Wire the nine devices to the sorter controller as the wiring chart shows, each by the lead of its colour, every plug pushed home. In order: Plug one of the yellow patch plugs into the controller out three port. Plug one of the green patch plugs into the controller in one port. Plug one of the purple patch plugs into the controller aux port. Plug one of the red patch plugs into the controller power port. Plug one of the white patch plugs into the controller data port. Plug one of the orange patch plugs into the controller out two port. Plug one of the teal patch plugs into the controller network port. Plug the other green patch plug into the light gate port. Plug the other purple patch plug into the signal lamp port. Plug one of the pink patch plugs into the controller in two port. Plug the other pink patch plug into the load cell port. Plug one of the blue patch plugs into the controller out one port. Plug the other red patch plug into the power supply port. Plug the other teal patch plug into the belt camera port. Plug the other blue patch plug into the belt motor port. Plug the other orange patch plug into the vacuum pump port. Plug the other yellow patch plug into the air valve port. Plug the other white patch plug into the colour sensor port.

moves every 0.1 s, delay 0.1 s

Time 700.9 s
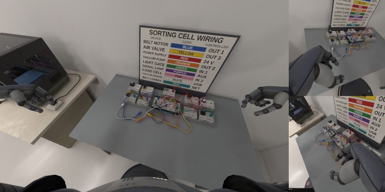C551 R603583302436566460466522591016t515525624i515569625m506543574r490540566l478539559e617497248 L402586311563568462462484409016t514475625i515432626m506457574r490460566l479461559e362549227 E500550

L528507531511502499500
L533507534513502498500
L538507536515502497500
L543508537516501496500
Re500500501 L548509537516500494500e503514532
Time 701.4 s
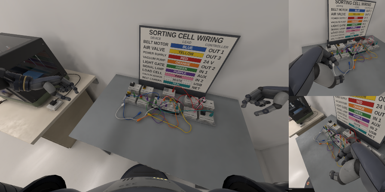C551 R603583302436566460466522591016t515525624i515569625m506543574r490540566l478539559e617497248 L420590329564573476458508410016t514475625i515432626m506457574r490460566l479461559e361551241 E500550

L552509536517499493500
L557509536518497492500
L558507533517495491500
L557506529516493491500e514534530
L555505526514490490500e517539527
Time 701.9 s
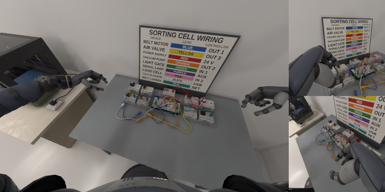C551 R603583302436566460466522591016t515525624i515569625m506543574r490540566l478539559e617497248 L451594349575566500464540416016t514475625i515432626m506457574r490460566l479461559e365561259 E500550

L552505523512487489500e520540524
L547505520510485489500
L541506516507483489500
L534508513504480490500e528546510
L527511510501479492500e531548504
